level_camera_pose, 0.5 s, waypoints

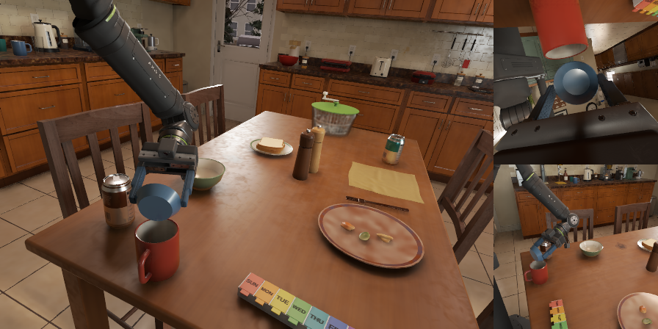R -136 292 460, 1 41 -91, 100 0 1, 82. Camera 451, 4 41 91, 100 -9 0
R466573365501541409600500501082

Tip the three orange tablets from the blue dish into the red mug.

R468570390501571429600500502070
